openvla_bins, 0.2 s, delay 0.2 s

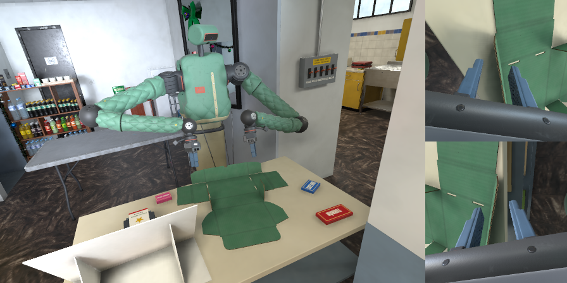R -96 124 1211, 15 99 1, -46 7 88, 39. L 229 73 1245, 15 99 0, -28 5 -96, 39. Base. Camera 676, -10 -91 -39

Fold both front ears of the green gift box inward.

132 147 127 128 128 128 74 132 148 126 128 128 128 74 128 128 128
